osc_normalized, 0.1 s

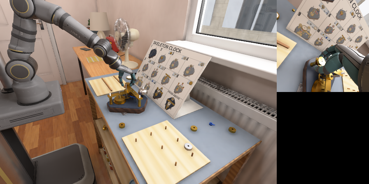R 492 -177 88, -2 -1 -100, 95 -30 -2, 29, tips 12 18 105, 20 60 105, 5 59 105. Base. Camera 222 -797 428, 42 76 -50, 88 -48 1

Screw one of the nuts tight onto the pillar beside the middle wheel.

[0.002, -0.001, -0.001, 0.003, 0.001, 0.298, 0.27, 0.000, 0.000, 0.000, 0.000, 0.000, 0.000, 0.000, 0.000, 0.000, 0.000, 0.000, 0.000]
